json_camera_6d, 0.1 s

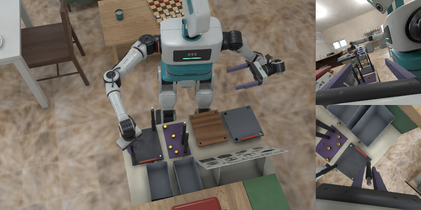R -135 236 1769, 3 52 85, -72 61 -34, 27. L 408 -142 1810, -97 25 -4, -21 -72 67, 128. Base. Camera 1819, -3 -52 -85
{"right": {"position": [-0.135, 0.236, 1.769], "rotation": [0.695, 0.602, -0.394, -0.718, 0.605, -0.342], "gripper": 0.027}, "left": {"position": [0.408, -0.142, 1.810], "rotation": [-0.141, -0.652, -0.745, -0.211, -0.716, 0.666], "gripper": 0.128}, "base": [0.000, 0.000, 0.000]}

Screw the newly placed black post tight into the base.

{"right": {"position": [-0.135, 0.236, 1.769], "rotation": [0.725, 0.575, -0.378, -0.688, 0.631, -0.359], "gripper": 0.000}, "left": {"position": [0.408, -0.142, 1.810], "rotation": [-0.141, -0.652, -0.745, -0.214, -0.715, 0.666], "gripper": 0.128}, "base": [0.000, 0.000, 0.000]}
